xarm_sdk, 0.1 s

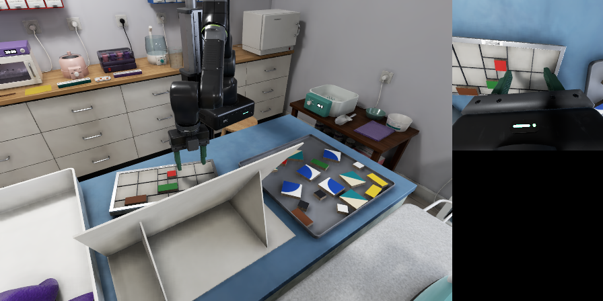R 414 -412 60, 0 0 -100, 29 96 -1, 67. Base. Camera 944 -712 541, -62 52 -58, 64 77 1
arm.set_servo_cartesian([414.3, -412.0, 59.7, -179.7, -0.1, 163.4])
arm.set_gripper_position(521)
base.move(0.0, 0.0, 0.0)

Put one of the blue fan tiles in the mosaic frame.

arm.set_servo_cartesian([443.1, -363.2, 59.2, -179.8, -0.2, 171.4])
base.move(0.2, 0.1, 0.0)
